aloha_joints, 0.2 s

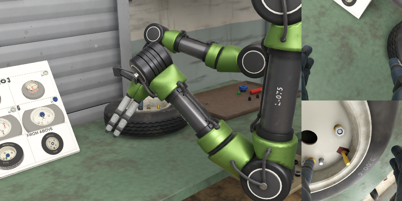R joints -19 49 58 17 -90 169, 653 30 84, -40 -3 -92, -72 -60 34, 126, tips 0 -75 145, 12 74 147, -12 74 146. L joints 24 -2 140 48 -93 106, 499 298 152, 58 10 -81, 43 -88 20, 126, tips 0 75 146, 12 -74 146, -12 -74 146. Torso joints 587. Base. Camera -339 933 505, 72 -63 -29, -66 -75 -4
[0.424, -0.040, 2.439, 0.839, -1.624, 1.842, 1.00, 0.000, 0.075, 0.146, 0.012, -0.074, 0.146, -0.012, -0.074, 0.146, -0.338, 0.853, 1.009, 0.295, -1.575, 2.948, 1.00, 0.000, -0.075, 0.145, 0.012, 0.074, 0.147, -0.012, 0.074, 0.146, 0.587, 0.000, 0.000, 0.000]

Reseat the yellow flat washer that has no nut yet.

[0.424, -0.039, 2.438, 0.839, -1.624, 1.842, 1.00, 0.000, 0.074, 0.146, 0.012, -0.074, 0.146, -0.012, -0.073, 0.147, -0.325, 0.875, 0.965, 0.295, -1.561, 2.933, 1.00, 0.000, -0.075, 0.146, 0.012, 0.074, 0.147, -0.012, 0.074, 0.147, 0.587, 0.000, 0.000, 0.000]
